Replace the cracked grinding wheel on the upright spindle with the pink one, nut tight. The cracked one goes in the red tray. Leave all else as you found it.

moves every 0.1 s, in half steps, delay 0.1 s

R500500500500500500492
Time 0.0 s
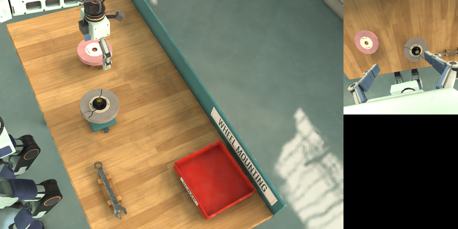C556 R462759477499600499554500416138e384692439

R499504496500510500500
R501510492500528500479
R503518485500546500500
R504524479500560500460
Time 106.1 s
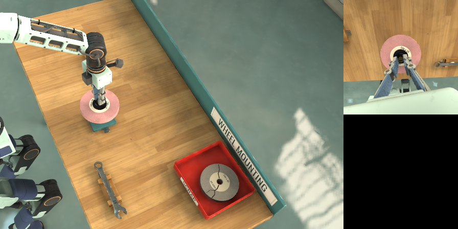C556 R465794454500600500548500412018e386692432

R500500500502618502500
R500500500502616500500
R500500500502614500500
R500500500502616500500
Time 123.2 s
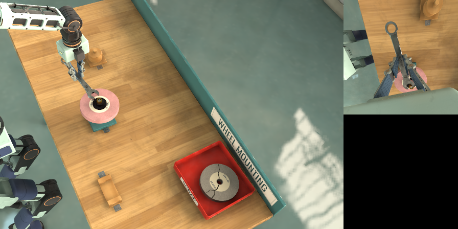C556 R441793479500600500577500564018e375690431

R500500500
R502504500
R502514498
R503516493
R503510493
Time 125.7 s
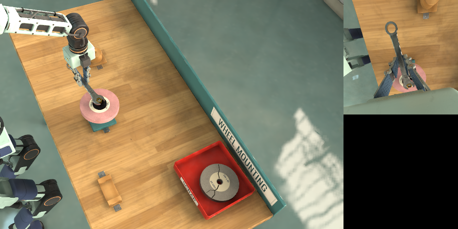C556 R448796476499600500581501558018e382691432

R534500520502532500500
R538500518502534498500
R540500517502534498500
R541498513502532498500e533510502
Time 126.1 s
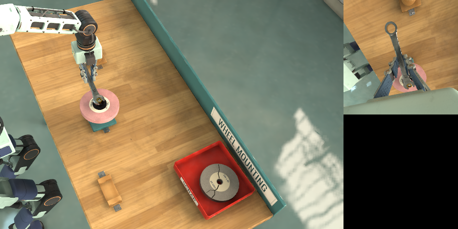C556 R454796479499600499593502536018e389693435

R545498512504532497500
R547498510504534497500
R548500506501534496500
R549500503501534496500
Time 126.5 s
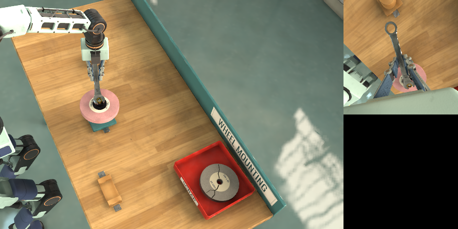C556 R461796481498600499599502512018e396695436

R553498501503534495500
R552498497503534495500
R553498492501534494500
R555498490501534494500
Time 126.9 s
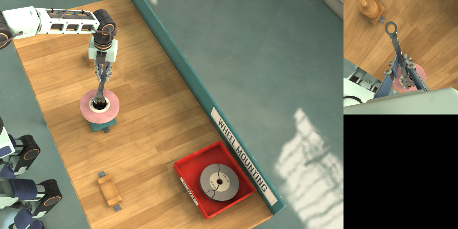C556 R467796482497600499600503491018e400697437

R556498486501534494500
R558498481501534494500
R557498477501536492500
R558498473501536492500
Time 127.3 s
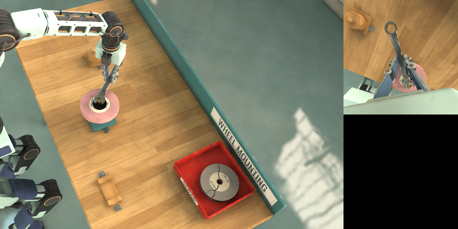C556 R474796480497600500593503464018e405700438

R557498469499536492500
R556498463499536492500
R556498459499536492500
R555498455499536492500
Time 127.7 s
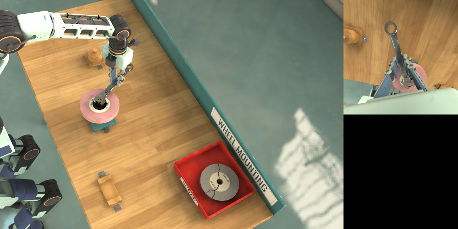C556 R480796477496600501582503442018e408702439

R554498450497538492500
R551498446497538492500
R550498440497538492500
R547498435495540493500
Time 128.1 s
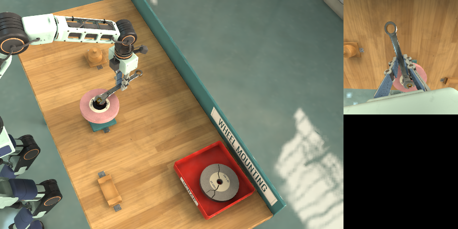C556 R485796473496600502566504425019e410703438

R544498431495540493500
R540498428493540493500
R537500424493540493500
R533500423493536493500
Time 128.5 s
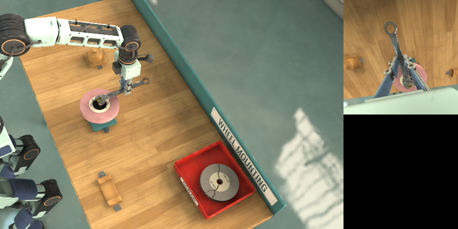C556 R489796469497600503548504412019e411704438

R527500424493532495500
R524500429491526496500
R520500431491522496500
hold
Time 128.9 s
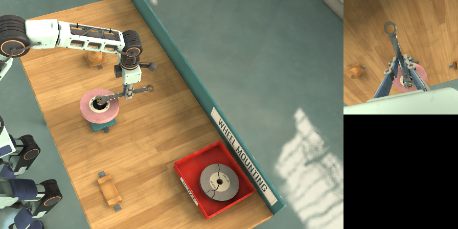C556 R491796464498600504531505405019e411703437

hold
hold
R516500434489518496500
R517500426489524496500
